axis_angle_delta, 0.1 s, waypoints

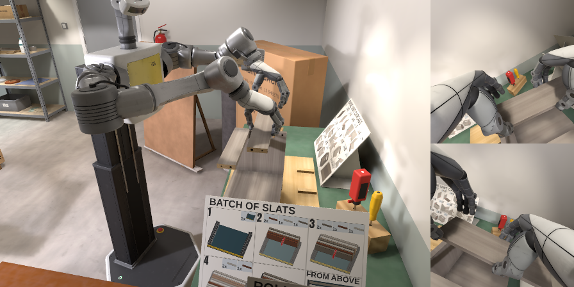R 656 -134 1111, -4 31 -95, 99 15 1, 53, tips 13 15 134, 25 84 135, 7 85 135, -11 85 131. L 639 -20 1148, 3 -20 -98, -99 -16 0, 66, tips 12 -11 134, 25 -94 135, 7 -92 135, -11 -92 131. Base. Camera 894 -1008 1509, -38 81 -45, 91 41 -3

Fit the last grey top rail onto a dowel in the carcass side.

right position: 0.5 -0.4 -1.0; rotation: 0.20 0.97 0.12 0.7; gripper: 3.9; thumb: 0.6 5.5 -2.2; index: -0.3 -3.3 -0.9; middle: -0.1 -1.9 -0.5; ring: 0.0 -0.8 -0.1
left position: 0.0 1.6 -0.2; rotation: -0.99 0.00 0.10 7.9; gripper: 4.8; thumb: 0.2 -1.0 0.0; index: 0.0 1.1 0.0; middle: 0.0 1.1 0.0; ring: 0.0 1.1 0.0
base: 0.0 0.0 0.0
